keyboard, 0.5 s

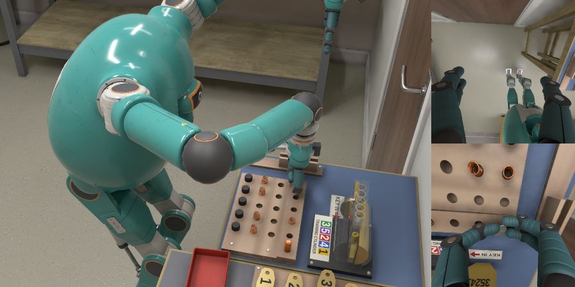R 199 961 978, 1 100 3, 8 -3 100, 5, tips 0 -14 129, 12 6 130, -12 11 131. L 315 771 1367, 0 100 0, -22 0 -98, 126, tips 0 75 145, 12 -74 147, -12 -74 147. Base. Camera 974, 0 65 76, 100 0 0

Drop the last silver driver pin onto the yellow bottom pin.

R> r7 x5
